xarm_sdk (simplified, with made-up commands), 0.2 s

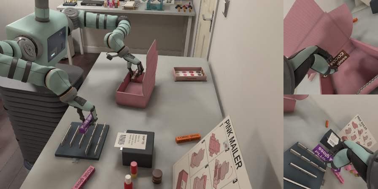R 439 -407 129, 0 -1 -100, 100 -5 0, 16, tips 12 25 104, 18 54 105, 3 54 105. L 535 -5 120, 13 -1 -99, -99 8 -13, 16, tips 11 -23 105, 18 -52 105, 3 -52 105. Base. Camera 771 -1044 726, -16 81 -56, 98 20 1
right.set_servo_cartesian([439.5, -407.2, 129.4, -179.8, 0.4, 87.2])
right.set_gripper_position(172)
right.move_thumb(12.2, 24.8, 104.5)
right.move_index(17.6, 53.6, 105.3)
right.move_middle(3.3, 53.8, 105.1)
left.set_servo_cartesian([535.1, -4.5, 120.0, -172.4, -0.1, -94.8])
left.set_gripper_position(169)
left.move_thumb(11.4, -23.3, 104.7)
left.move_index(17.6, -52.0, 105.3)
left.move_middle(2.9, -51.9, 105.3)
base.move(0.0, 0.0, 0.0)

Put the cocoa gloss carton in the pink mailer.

right.set_servo_cartesian([459.2, -361.2, 129.6, -180.1, -0.1, 95.7])
right.set_gripper_position(17)
right.move_thumb(11.9, 31.1, 103.2)
right.move_index(17.4, 49.8, 104.3)
right.move_middle(3.3, 51.1, 104.2)
left.set_servo_cartesian([568.7, 29.9, 104.4, -172.4, 0.0, -91.8])
left.set_gripper_position(16)
left.move_thumb(11.4, -31.1, 102.8)
left.move_index(17.1, -48.3, 103.8)
left.move_middle(3.2, -49.6, 104.2)
base.move(0.0, -0.1, 0.0)
